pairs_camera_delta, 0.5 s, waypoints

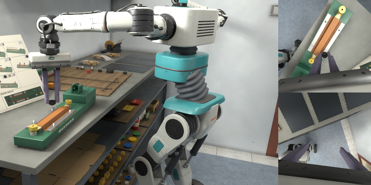R 223 -349 1896, -5 95 31, 72 -17 67, 128. L -309 23 1008, -5 95 31, -88 10 -46, 24. Base. Camera 428, 5 -95 -30

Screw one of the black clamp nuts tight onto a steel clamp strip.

R: position x=+0 y=+0 z=+1 | L: position x=-1 y=+10 z=+3 grip=-23 | base forward=+0 left=+0 turn_left=+0.0
